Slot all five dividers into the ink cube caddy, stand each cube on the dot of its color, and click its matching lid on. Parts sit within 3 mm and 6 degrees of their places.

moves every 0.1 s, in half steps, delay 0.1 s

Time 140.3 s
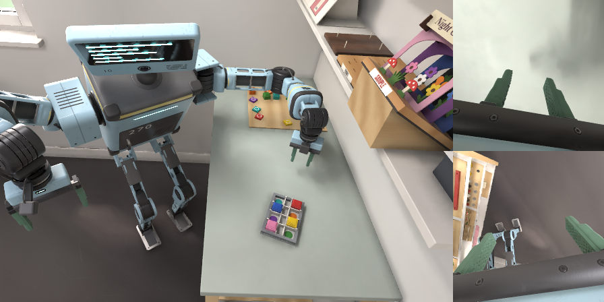C544 R406649344500600499417500444110e341600386 L582699445501600500592499461050e566652517

L522500606
L522500608501502502500
L524498607
L524500605502502499500
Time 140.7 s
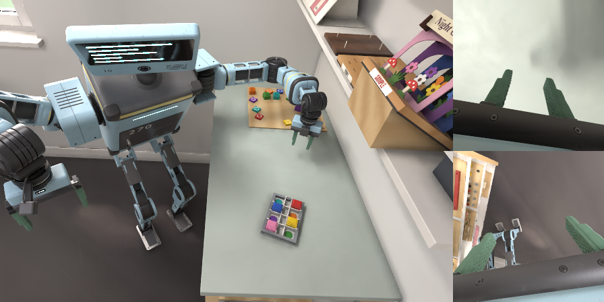C544 R406649344500600499417500444110e341600386 L587698469501600499592499460050e561651538

L522500606502502499500
L521500604501502502500
L522502606
L522502608500502500500e457498563
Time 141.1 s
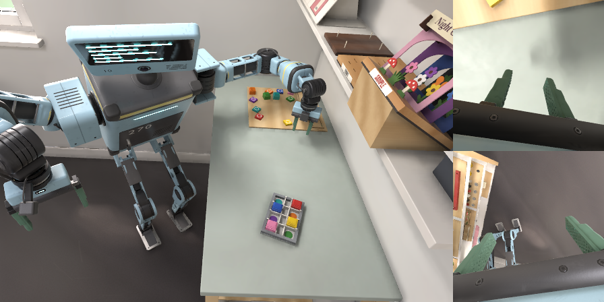C544 R406649344500600499417500444110e341600386 L592698492501600500591499458050e553650556

L522502608e458500556
L522504606500502500500e460502549
L523504603
L522506606
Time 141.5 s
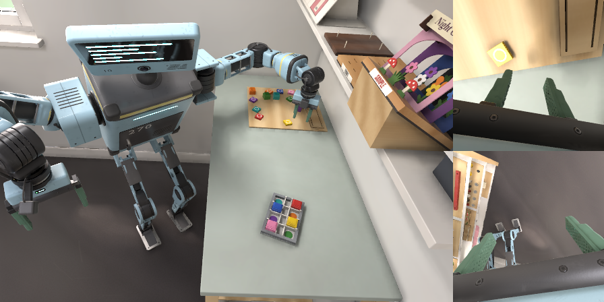C544 R406649344500600499417500444110e341600386 L596699515501600499590499457050e543649569

L521506604502502499500
L521508604
L521510597500502500500
L519512587e479504517
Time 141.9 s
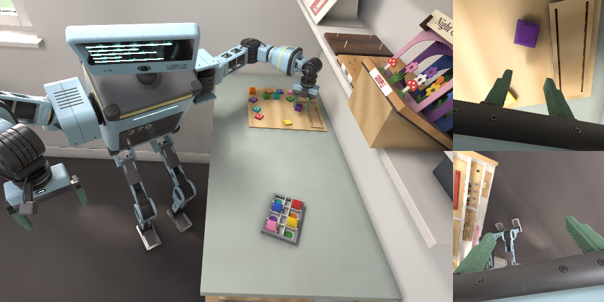C544 R406649344500600499417500444110e341600386 L601701538501600500590499456050e535648576

L514514566e490506508
L510514539e493506505
L504506520e497502503
hold
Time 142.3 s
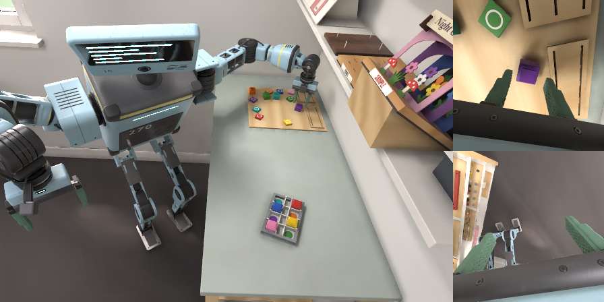C544 R406649344500600499417500444110e341600386 L603703551500600500590499456050e532649579

L500502500
hold
hold
hold
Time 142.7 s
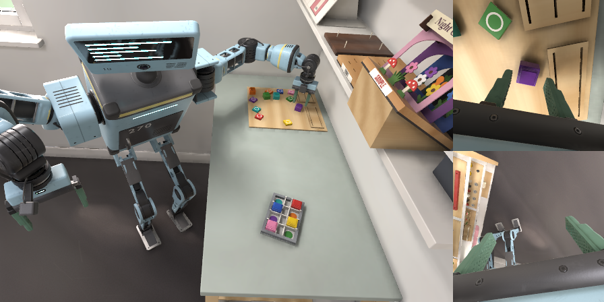C544 R406649344500600499417500444110e341599386 L603703551501600500590499456050e532649579

L500510500
L499522498
L499524498
L499518498
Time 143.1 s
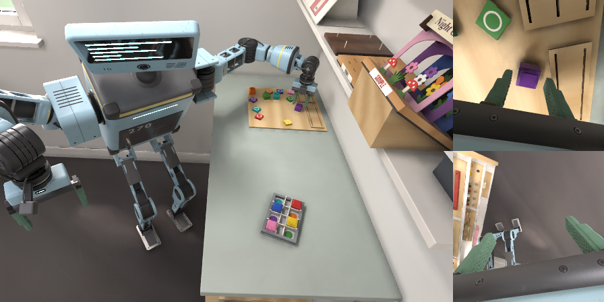C544 R406649344500600499417500444110e341599386 L603706551501600500590499456050e532649579

L500510500
hold
L500500500
L500500500500500500460
L500500500500500500460
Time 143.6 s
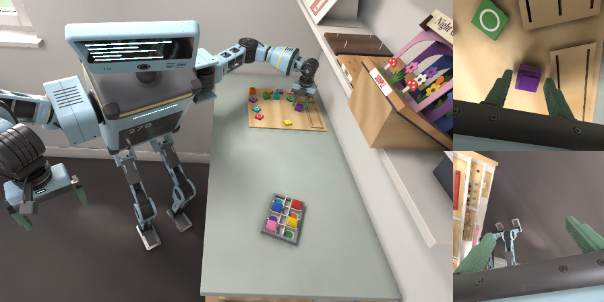C544 R406649344500600499417500444110e341599386 L603708551501600500590499456050e532649579

L500500500500500500460
L500500500500500500466
L500494500
L498466501
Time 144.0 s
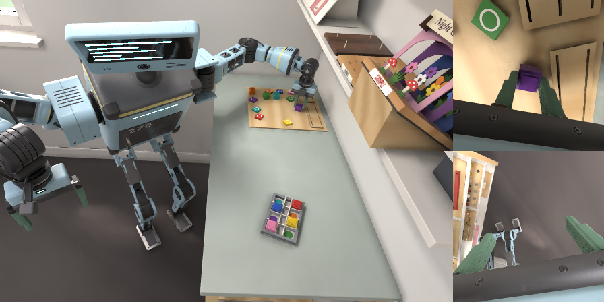C544 R406649344500600499417500444110e341599386 L603708551501600500590499456033e532649579

L497440493
L484446457e508500494
L473464418e513504490
L469478398501498502500e523502482
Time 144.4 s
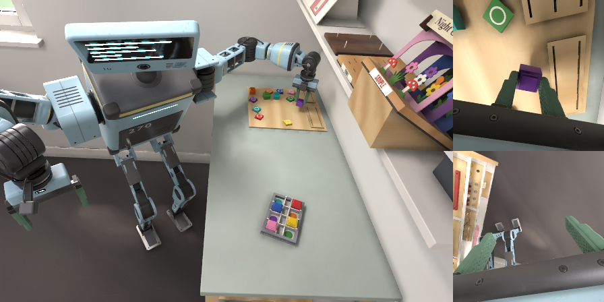C544 R406649344500600499417499444110e341599386 L602699547501600500590499456033e532648579

L467488394501498502500
L465492393
L465494393500498500500
L467496394
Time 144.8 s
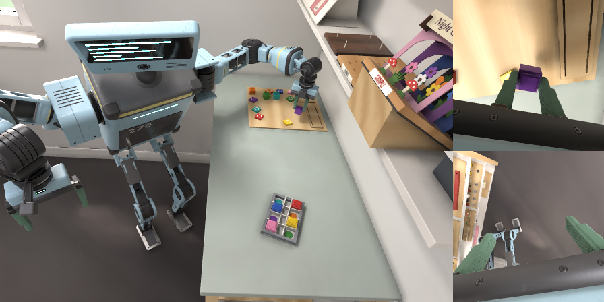C544 R406649344500600499417499444110e341599386 L595695524500600501590500457033e538648574

L467496394
L465496393498498501500
L466498395
L467498393
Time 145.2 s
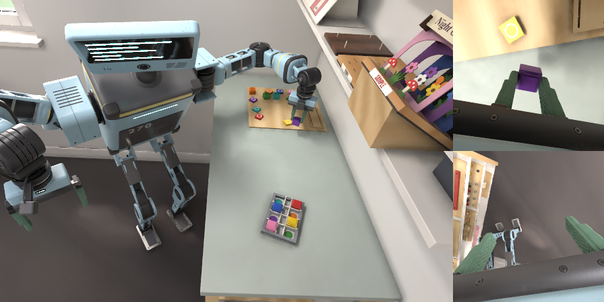C544 R406649344500600499417499444110e341599386 L587694501500600501591500458033e547647565

L467498394
L465500393500498500500
L465500393
L465500393e536500414
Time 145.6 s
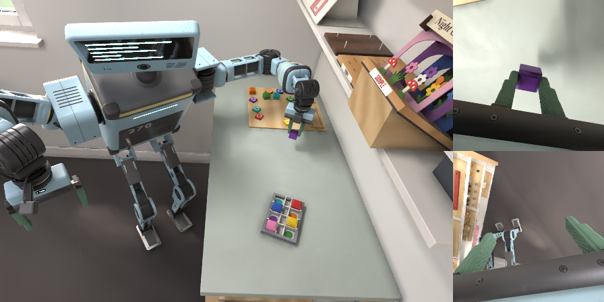C544 R406649344500600499417499444110e341599386 L580694477500600500591500459033e557649549

L466500395500498500500e531494412
L467500394e525496408
L465502393497498499500e519504404
L465502393e512506402
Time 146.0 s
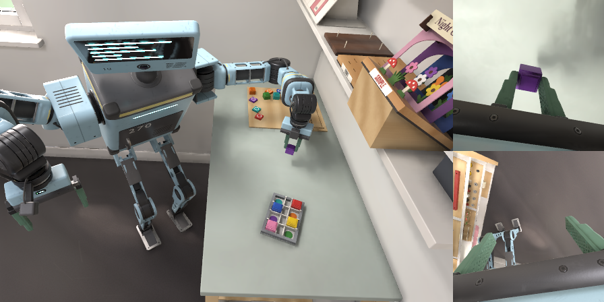C544 R406649344500600499417499444110e341599386 L573694454500600501592500460033e564649529

L466502395500498500500e506502398
L466504395500498500500e499500397
L465504393e492500395
L465504393e484498398
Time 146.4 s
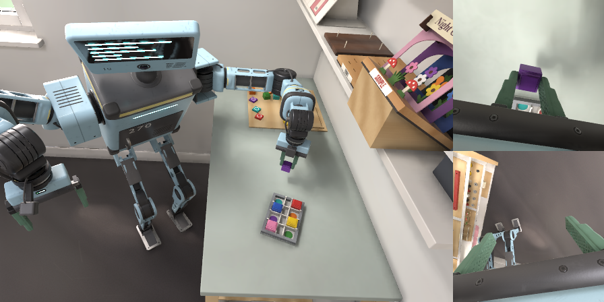C544 R406649344500600499417499444110e341599386 L566695431500600500592500462033e565649506

L466504395498498501500
L466504395
L465508398499498498500
L467510403
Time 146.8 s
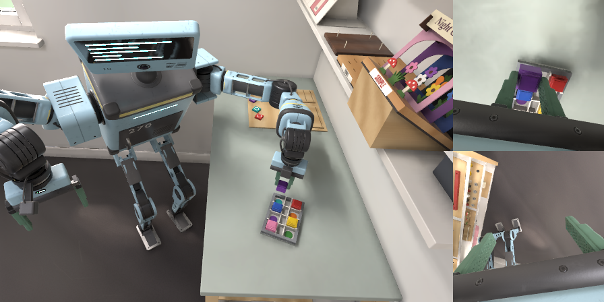C544 R406649344500600499417499444110e341599386 L558696407500600500593500463033e560649483

L471512413
L480514435
L487514458498498501500
L496508480
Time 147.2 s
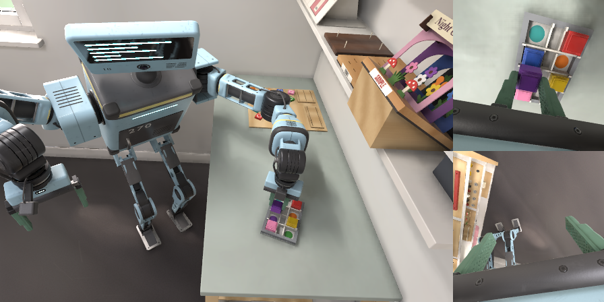C544 R406649344500600499417499444110e341599386 L552699388501600500593499463033e551650465

L500502494500500500500
hold
hold
L501510502
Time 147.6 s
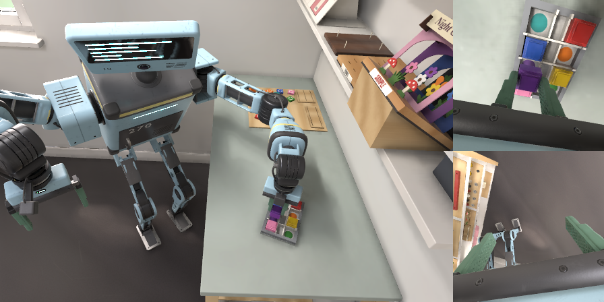C544 R406649344500600499417499444110e341599386 L551700385500600500593500464033e549650462

L501520502
L500526500
L500528500
L500530500499500498500
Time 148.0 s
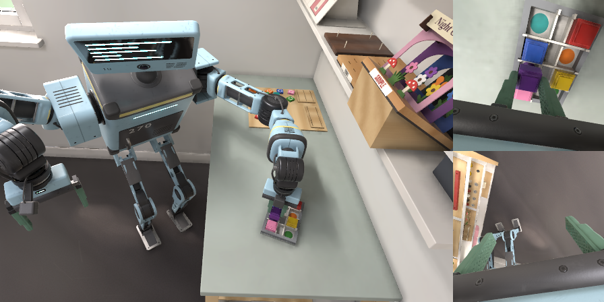C544 R406649344500600499417500444110e341599386 L551703386500600500593500464033e549652462

L500528500
L500518500
hold
hold
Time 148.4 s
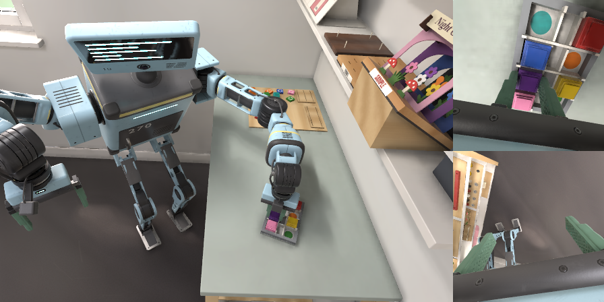C544 R406649344500600499417500444110e341599386 L551708386501600499593499464033e549654462

L500502500500500500517
hold
hold
hold
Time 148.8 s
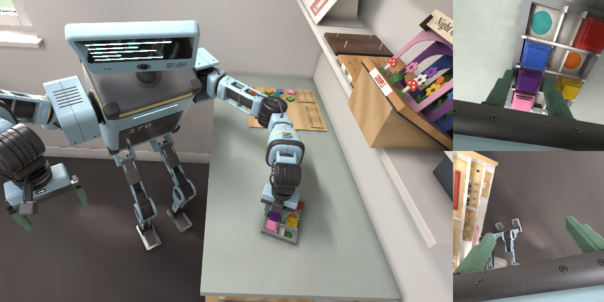C544 R406649344500600499417500444110e341599386 L551709386501600499593499464050e549654463

L500488500
L500470500
L500454500
L498444501
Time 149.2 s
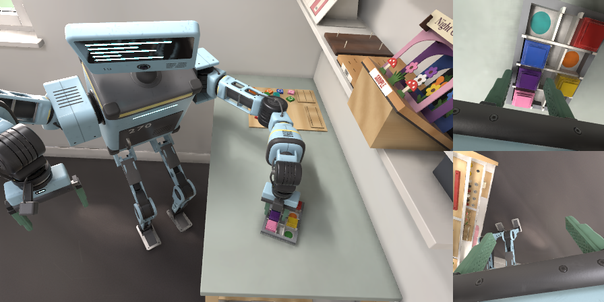C544 R406649344500600499417500444110e341599386 L551706386501600499593499464050e549653463

L500446500
L500458500
L500476500
hold
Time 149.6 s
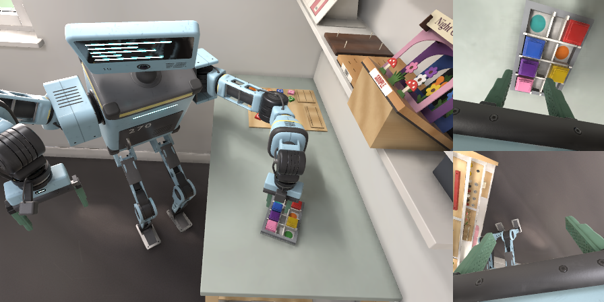C544 R406649344500600499417500444110e341599386 L551695386501600499593499464050e549648462

hold
L500500500
hold
B502498503
B507492514
B515485529
